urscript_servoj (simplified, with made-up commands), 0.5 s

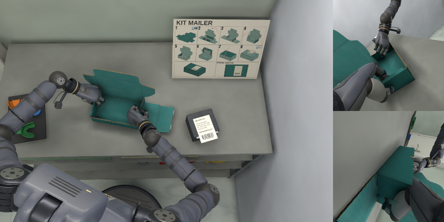R joints 30 27 -65 98 9 -28 -42, 548 12 34, 88 4 -47, -9 99 -9, 0, tips 20 35 106, 19 48 109, 7 45 63, -10 42 56, -22 42 50. L joints 36 45 -43 85 94 -69 -68, 510 209 42, 3 -11 -99, -10 99 -11, 4, tips 15 -35 123, 19 -53 124, 4 -54 123, -11 -43 56, -22 -42 51. Torso joints 774. Base. Camera 80 -228 1314, 35 8 -93, 26 -97 1
right: servoj([0.5294, 0.4719, -1.1261, 1.7179, 0.1485, -0.4931, -0.7374])
right: rq_move(255)
right: set_thumb([0.020, 0.035, 0.106])
right: set_index([0.019, 0.048, 0.109])
right: set_middle([0.007, 0.045, 0.063])
right: set_ring([-0.010, 0.042, 0.056])
right: set_little([-0.022, 0.042, 0.050])
left: servoj([0.6311, 0.7849, -0.7527, 1.4765, 1.6463, -1.1961, -1.1817])
left: rq_move(246)
left: set_thumb([0.015, -0.035, 0.123])
left: set_index([0.019, -0.053, 0.124])
left: set_middle([0.004, -0.054, 0.123])
left: set_ring([-0.011, -0.043, 0.056])
left: set_little([-0.022, -0.042, 0.051])
set_torso([0.774])
set_base([0.000, 0.000, 0.0000])

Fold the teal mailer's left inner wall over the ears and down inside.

right: servoj([0.5041, 0.4597, -1.1194, 1.6809, 0.1094, -0.4478, -0.7414])
right: set_thumb([0.020, 0.053, 0.095])
right: set_index([0.024, 0.029, 0.090])
right: set_little([-0.021, 0.042, 0.051])
left: servoj([0.6036, 0.7495, -0.7350, 1.3996, 1.7001, -1.1861, -1.2669])
left: rq_move(205)
left: set_thumb([0.015, -0.026, 0.123])
left: set_index([0.019, -0.065, 0.124])
left: set_middle([0.004, -0.064, 0.123])
left: set_ring([-0.011, -0.043, 0.058])
left: set_little([-0.022, -0.041, 0.053])
set_torso([0.773])
set_base([0.000, 0.000, -0.0012])
